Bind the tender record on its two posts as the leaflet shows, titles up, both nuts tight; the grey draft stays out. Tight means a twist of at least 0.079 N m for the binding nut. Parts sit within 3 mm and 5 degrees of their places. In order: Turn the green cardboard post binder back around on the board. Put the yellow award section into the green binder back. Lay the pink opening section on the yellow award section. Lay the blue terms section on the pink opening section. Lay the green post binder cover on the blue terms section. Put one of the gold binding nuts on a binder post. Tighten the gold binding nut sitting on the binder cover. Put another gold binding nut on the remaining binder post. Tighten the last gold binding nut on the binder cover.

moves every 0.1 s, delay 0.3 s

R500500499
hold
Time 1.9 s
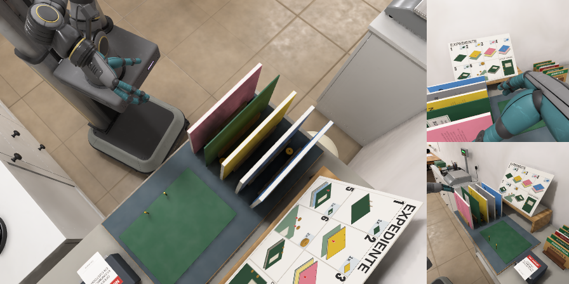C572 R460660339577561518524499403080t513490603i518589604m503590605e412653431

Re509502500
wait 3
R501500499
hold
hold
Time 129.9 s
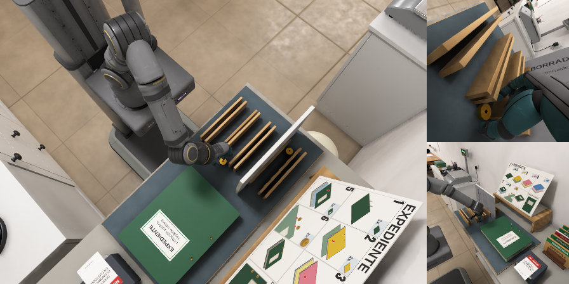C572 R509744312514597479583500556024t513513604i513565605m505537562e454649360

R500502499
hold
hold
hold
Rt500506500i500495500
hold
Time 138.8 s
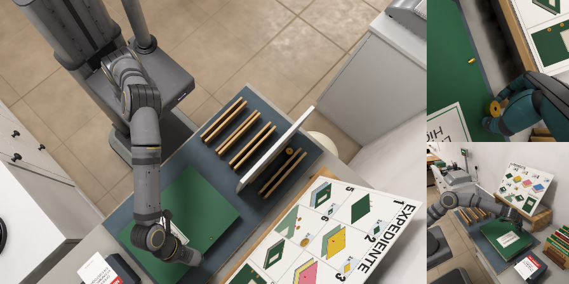C572 R485736238492598483593501463016t512520604i512560605m505537553e458672328

R497500500506499497500m500499504
hold
hold
hold
hold
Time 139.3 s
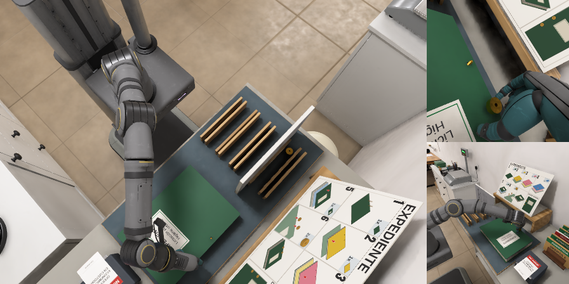C572 R484736238499600499594500466029t513511604i513569605m505536561e453680322

R491499497
R483499494
R477499494
R478500497
R481500505
R486500512i501497500e503485509
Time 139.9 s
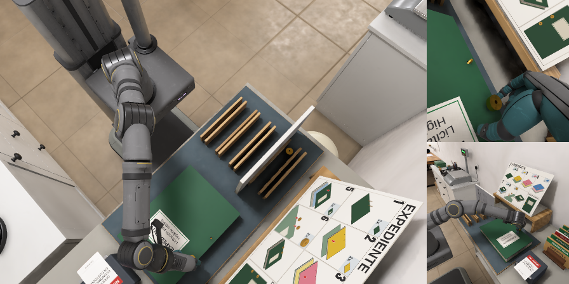C572 R481736237500600500594500466030t513510604i512570605m505536562e451681320

R494499518i501496500e508480514
R502499521
R510499519
R516500515
R519500506i501503501
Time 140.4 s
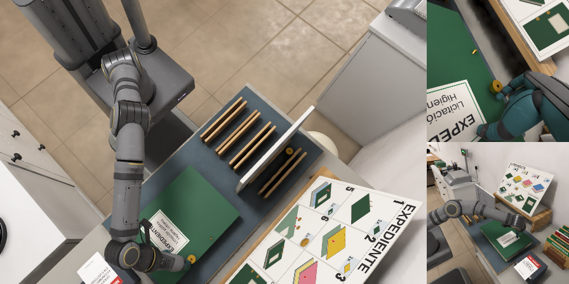C572 R475736239500600500594500465028t513510604i512567605m505536562e451676323

R518500497i501505501
R514500488i500506500
R507501482i499507500
R499500479i499507500
R490500479i499505500
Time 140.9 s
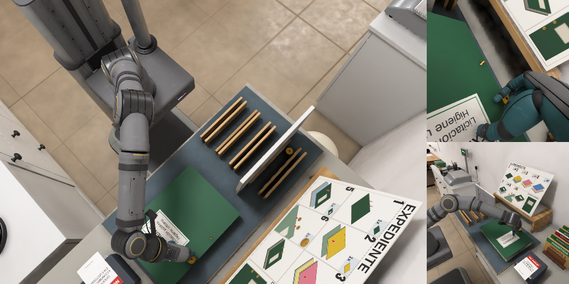C572 R480735243500600500594500466027t513510604i514564606m505536562e454674325

R484500485i498500500
R482500493i498497500
R484500503i498495500
R487500511i499493500
R494500517i500493500
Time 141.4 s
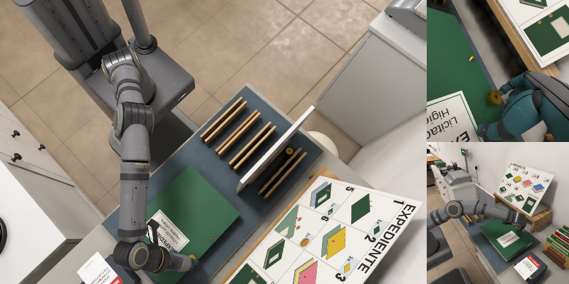C572 R480736237500600500594500466032t513510604i514575605m505536562e451681320

R501499521i501494500
R510500519i502496500
R516500515
R519500506i501502500
R518500497i501504500
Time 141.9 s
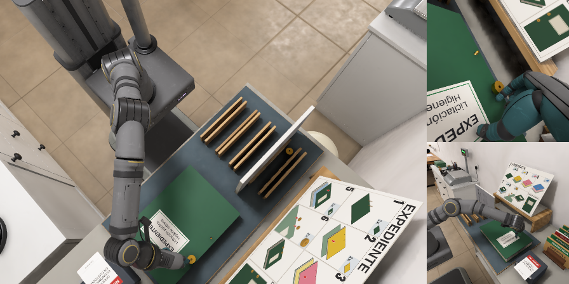C572 R475736239500600500594500465028t513510604i511567605m505536562e451676323

R514500488i500506500
R508500482i500508500
R499500479i499509500
R490500478i498509500
R484500484i497502500
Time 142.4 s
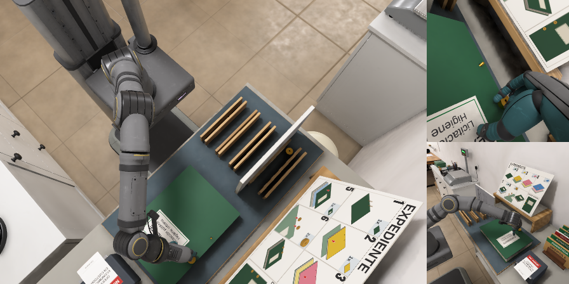C572 R481736242500600500594500466026t513510604i515563605m505536562e453676324

R482500493i498498500
R484499503i498495500
R487500511i499494500e503486508
R494499517i500494500e508480513
R501499520i501494501
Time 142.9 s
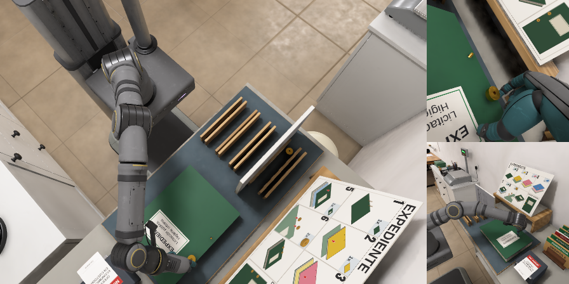C572 R478736236500600500594500466032t513510604i512575605m505536562e450681320

R510499519i502496501
R516500515
R519500506
R518501497i501504500
R514500488i501505500
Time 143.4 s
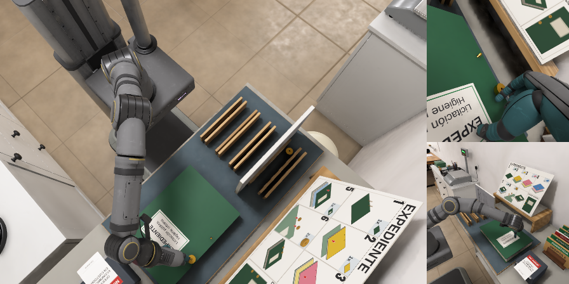C572 R476735242500600500594500465027t513510604i512564605m505536562e453673325

R507500481i500507500
R498500479i499508500
R490500478i497507500
R484501485
R482500493i498497500
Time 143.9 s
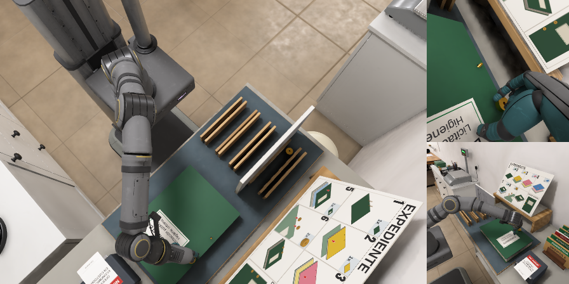C572 R482735241500600500594500466029t513510604i516568606m505536562e453678323

R484500503i499495500
R487500511i500494500
R494500517i500494500
R501499520i501494500
R510499519
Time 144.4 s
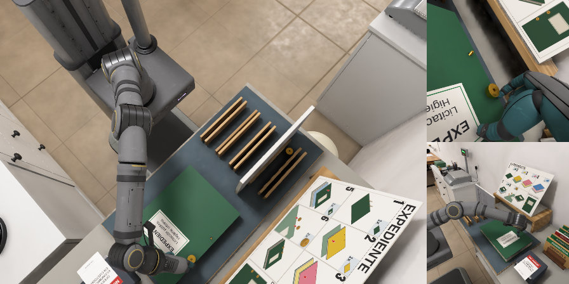C572 R476736237500600500594500466032t513510604i511573605m505536562e450679321

R516499515i502499500
R519500506
R518500497i501504500
R514500488i500505501
R509500482i500508501
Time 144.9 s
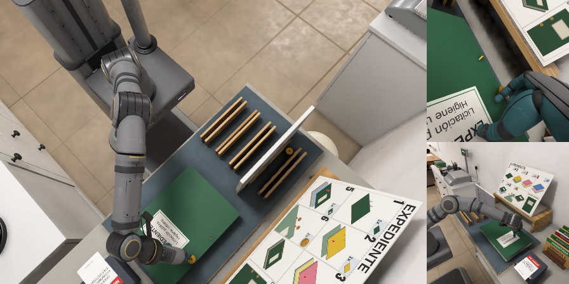C572 R476736242500600500594500465027t513510604i512564605m505536562e452673325

R508500482i499509500
R507501484i497509500
R506501490
Ri498500500
Ri500497500
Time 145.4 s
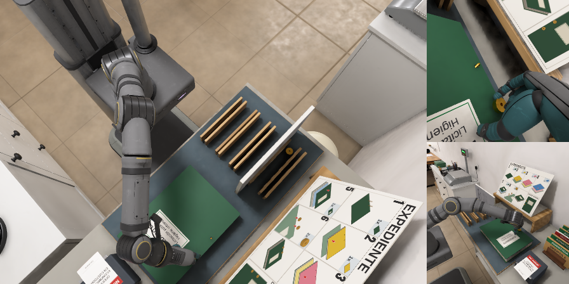C572 R482736239500600500594500466030t513510604i515571605m505536562e453679322

Ri500496500
hold
hold
R492499497
R484499495500500499500
R478499495
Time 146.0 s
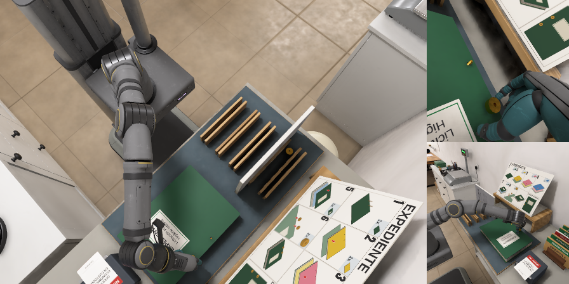C572 R483736237500600500594500466029t513510604i512569605m505536562e453680321

R478500498
R481500505
R486500512i501497500e503485509
R492499515i501496500
R498499516
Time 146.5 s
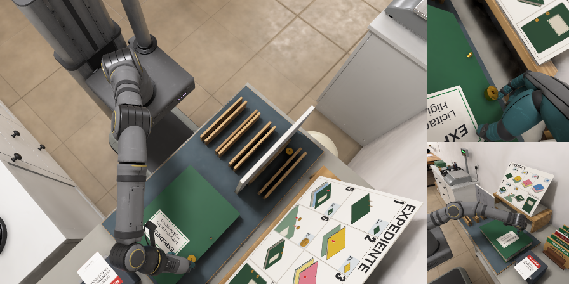C572 R478736236501600500594499465031t513510604i512571605m505536562e450681320

R505499521i502498500
R511500524
R522500517
R528500505i500502500
R521499488
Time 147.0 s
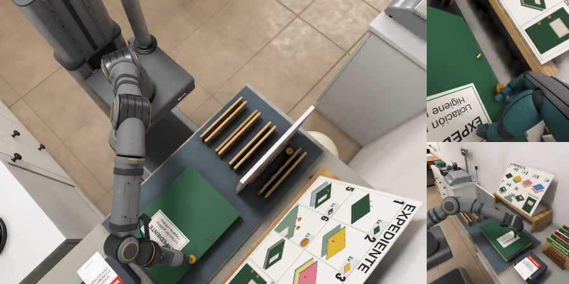C572 R475736241501600500594499465028t513510604i512565605m505536562e451675324

R508500476
R496500468i500501500
R488500469
R477501478
R471500494i499498500
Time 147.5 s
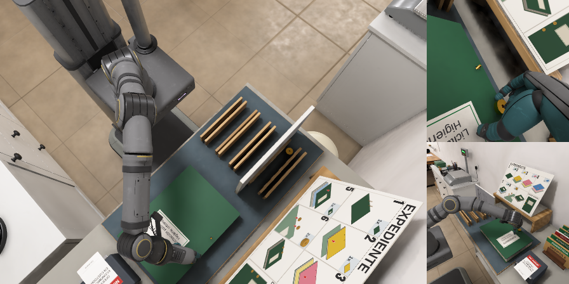C572 R482735241500600500594500466029t513510604i514568605m505536562e454675325

R479500511
R492499524
R504499531
R512499533e517468526
R522500523
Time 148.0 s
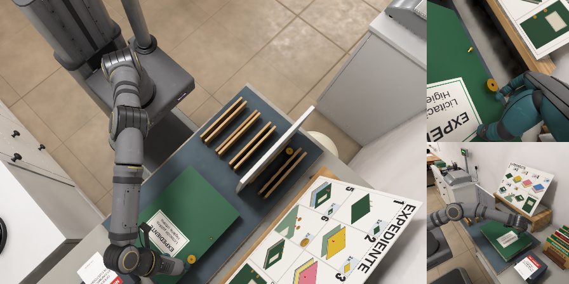C572 R475736237501600500594499465029t513510604i513569605m505536562e449679321

R529500508
R521500489
R508500475
R496500468
R488500468
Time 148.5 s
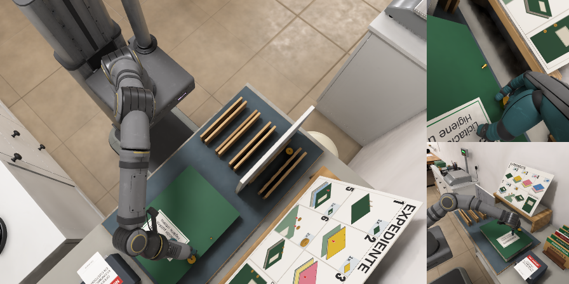C572 R481735244501600500594499466029t513510604i512568605m505536562e454673326

R477501479
R471500494i500497500
R479500512i500499500
R492499524
R505499532
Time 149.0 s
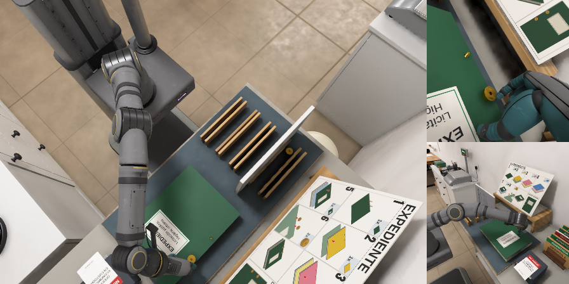C572 R477736234500600500594500466029t513510604i513569605m505536562e449683318

R512499533
R522500523
R529500508i501503500
R521500489
R509500476
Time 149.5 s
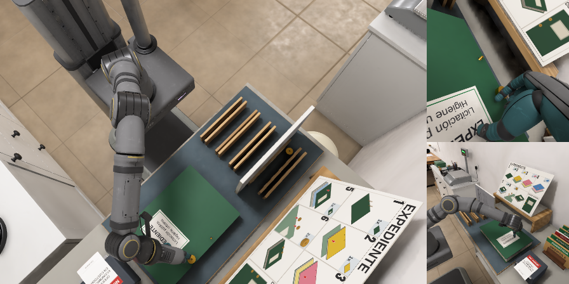C572 R477735244501600500594499465029t513510604i512567605m505536562e452671327

R499500471
R497500473
R501500485i499498500
R506501499
R508500506
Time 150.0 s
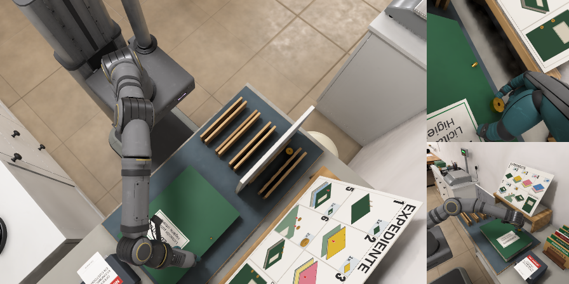C572 R482735239500600500594500466030t513510604i514571605m505536562e453677323

hold
hold
hold
hold
R502500500500500501500t500503500i500497500
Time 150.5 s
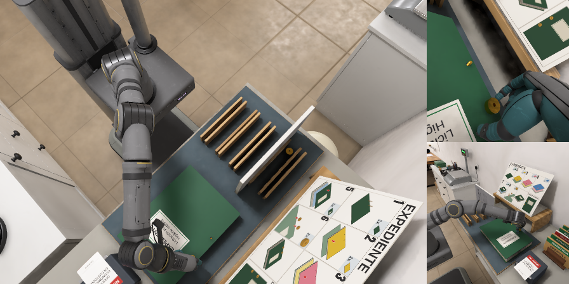C572 R484736238501600500594500466029t513510604i512568605m505536562e452680321

R504500499t500505500i500495500
R505501498t500505500i500495500
R506501498t500504500i500495500
R504501498t500504500i500495500
Rt500504500i500495500
Rt500504500i500495500
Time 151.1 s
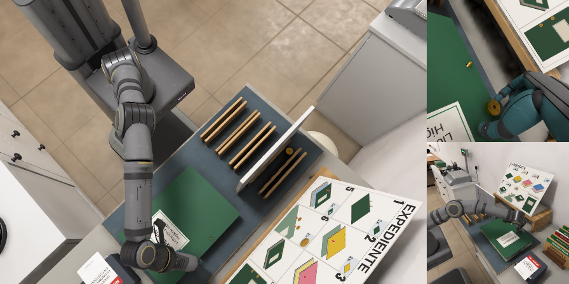C572 R484736237500600500594500466023t513514604i512564605m505536562e453680321

Rt500504500i500495500
Rt500504500i500495500
Rt500504500i500495500
Rt500505500i500501500
Rt500501500i501498500
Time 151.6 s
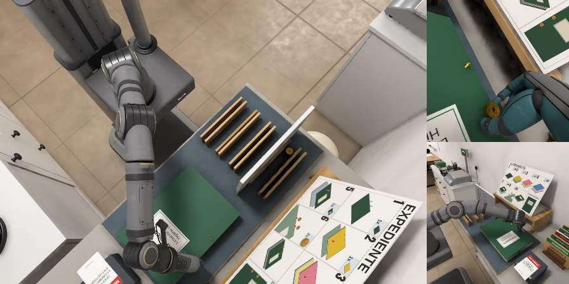C572 R486736237500600500594500466013t513520605i513557605m505536562e453682321

Rt501511497i502487496m500500499
Rt502521493i504476491m500500497
Rt502528488i505471486
Rm500500497
Rt503524490i503474488m500500497
Rt503516495i502482494
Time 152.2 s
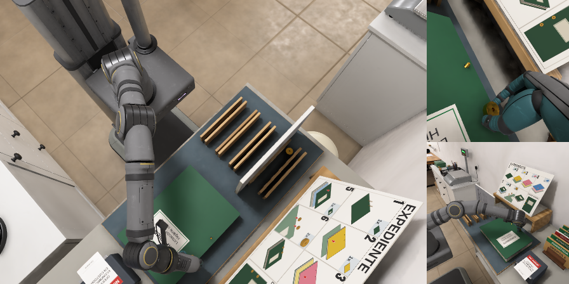C572 R486736237500600500594500465008t513524604i515554605m506536561e453682321

R500499500500502500500t502512497i501487496m500500497
R500499500500512500500e511490510
R500499500500523500500t503512497m500500497
R500499500500533500500
R499499500500538500500
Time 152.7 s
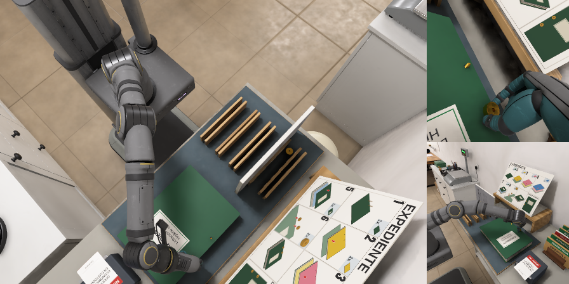C572 R486736237500600500594500465008t512524604i513554605m506536556e453681321

R499499500500540500500t503513496m500501499
R499499500499538500500
R499499500499528500500
R499499500499517500500
Rt505515496i503486495m500501499
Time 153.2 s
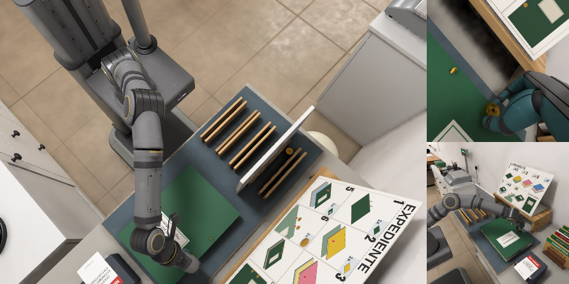C572 R486736237500600501571500430009t512523604i513553605m506537554e461673330

Rt505518495i503483494
Rt506520493i503480492
Rt506523492i503478491
Rt506525490i505475489
Rt506528488i505473487
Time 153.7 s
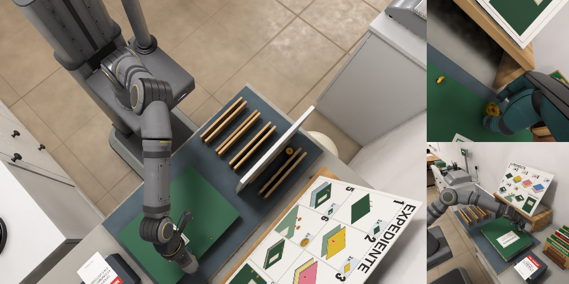C572 R486736237500600500556500417009t512524604i514553605m506538553e464672333

R500499501
hold
R500499501t506524490i504476489
Rt505517494i502483493
Rt504512497i501487496
Rt505515495i503485495
Rt505518494i503481493
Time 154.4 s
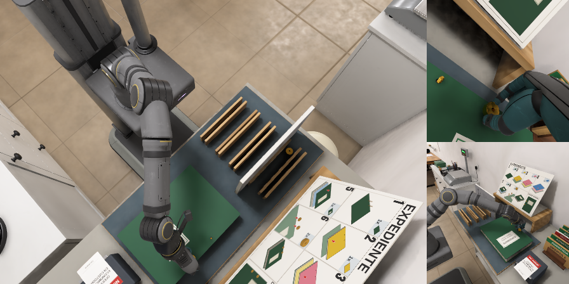C572 R485736237500600500556500417008t512525604i513553605m506538552e464671333

Rt506521492i504479491
R500499501501505500500t505525490i504475489
R500499501501513500500t506527488i504472486
R501499502501521500500i501471486
R501499501500527500500i504472487
R500499501500529501500i505473487
R500499501500530501500e528514515
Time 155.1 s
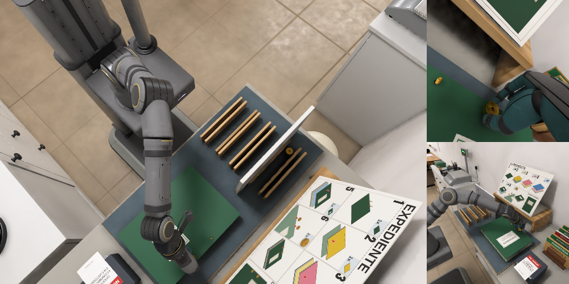C572 R485736237500600500551500414008t513525604i514553605m506538552e465671334

R500499500499526500500
R500499500499518500500
hold
hold
hold
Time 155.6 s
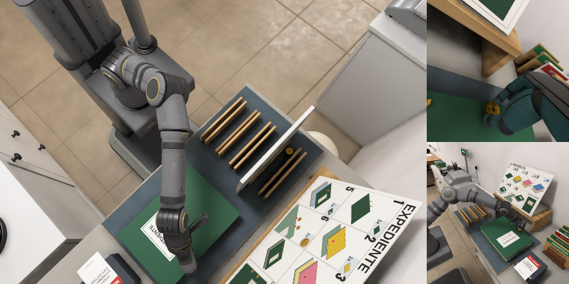C572 R485736237500600500518500402008t512525604i513553605m506538552e473674339

hold
hold
R500499500500508500500t509527488
R500499500501516500500
R500499500500523500500
R500499500500527500500
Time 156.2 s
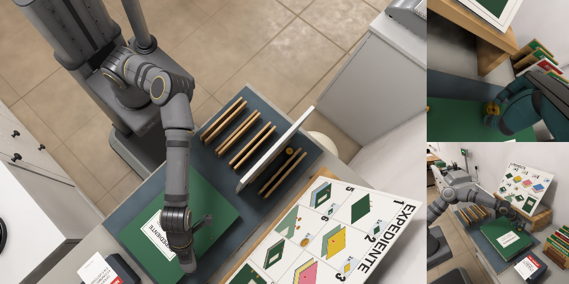C572 R485736237500600500511500401008t512525604i513553605m506538552e475676340

R500499500500528500500
R500499501500527500500
R500499501500520500500
hold
hold
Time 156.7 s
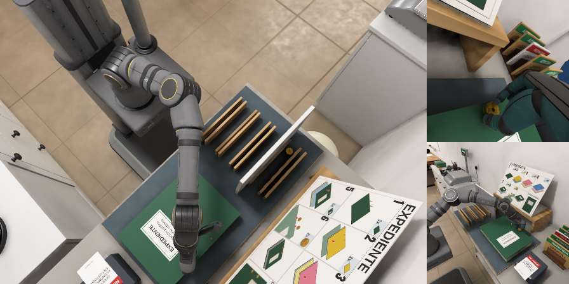C572 R485736237500600500480501402008t513525604i514553605m506538552e481683341

hold
hold
R500499500500501500500
hold
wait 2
R499499500500511500500
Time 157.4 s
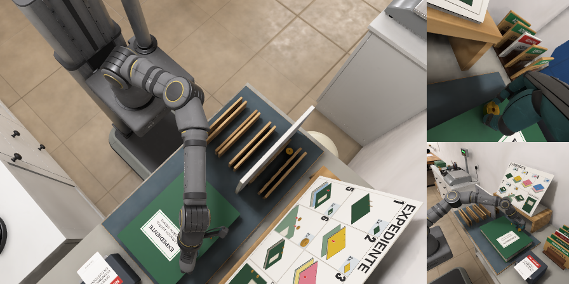C572 R486736237500600500470500405008t512525604i514553605m506538552e482686341

R499499500500520500500
R499499500500521501500
Rt510527488
hold
R499499501500503500500
hold
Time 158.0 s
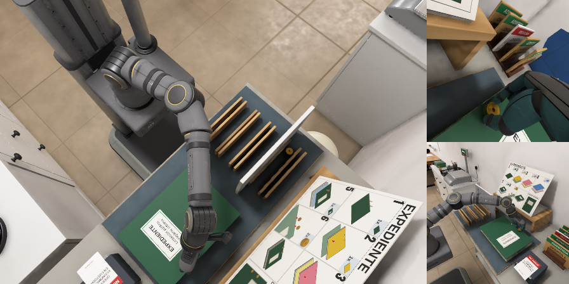C572 R486736237500600500456500410008t512525604i514553605m506538552e482689340

hold
R500499500500500500500t508521492i503479491
R500499500500499500500t503507498i501493498
R500499500500498500500t500499500i499500500
Rt500499500i499501500
Rt500499500i499502500
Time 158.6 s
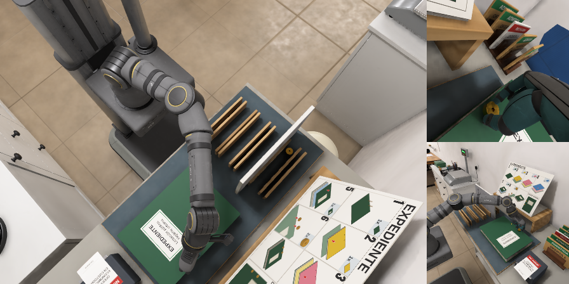C572 R485736237500600500453500412008t512524604i515554605m506538552e482690339

R499498500t501498500i500502500
R499495500500502500500t501494500i500505500m500499501
R499492500t501492500i500508500m500499505
R500487500i499506500m500498506
R500483500t500497500m500499506
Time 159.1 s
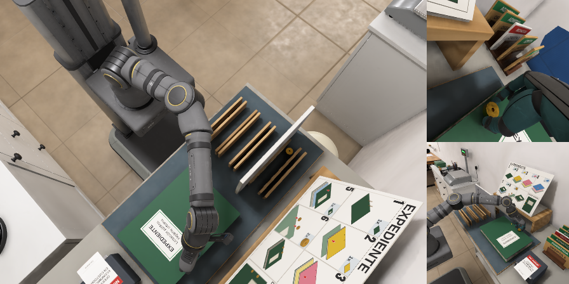C572 R485736237500600500454500411013t512522604i514557606m506538552e482690339

R500481500500501500500m500500505
R500483500
R499488500
Rm499500501
R500497500
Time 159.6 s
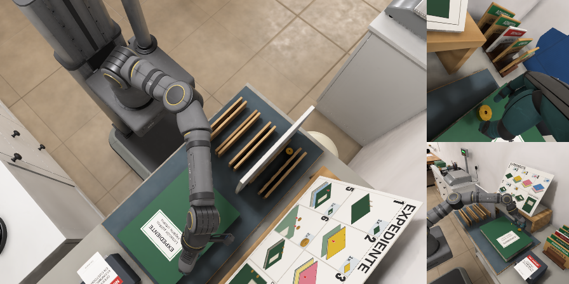C572 R485730237500600500452500412022t512515604i513563606m506537561e481688339

Rm500500501
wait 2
R501497498
R503494496
R506490493
R508488491
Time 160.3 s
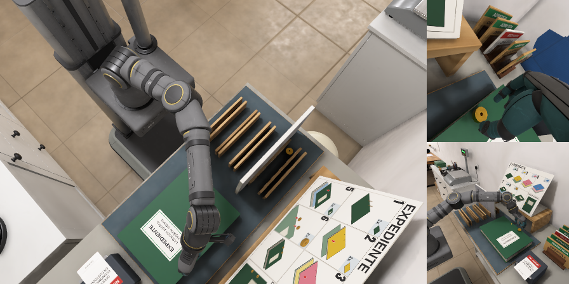C572 R485728237500600500452500412022t512515604i513563606m505537562e481687338

R508488491
R507489492
hold
R503495497
hold
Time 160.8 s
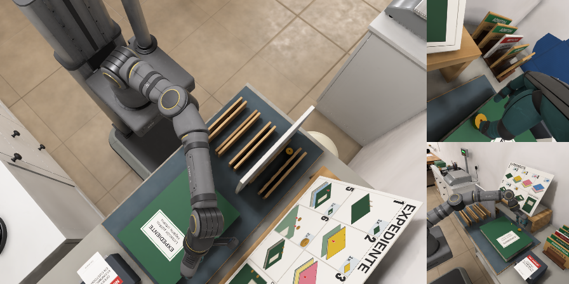C572 R488725235500600500452500412022t512515604i513563606m505537562e478688335

hold
hold
hold
hold
B501507500
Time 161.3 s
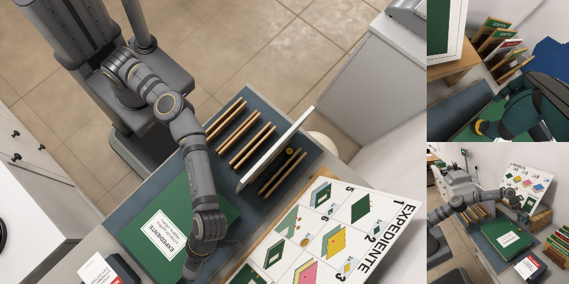C572 R489723234500600500452500412022t512515604i513563606m505537562e475689332

B502518500
B504532499
R502499502500500500500 B506543499
B507554499
B508561499
B508566499
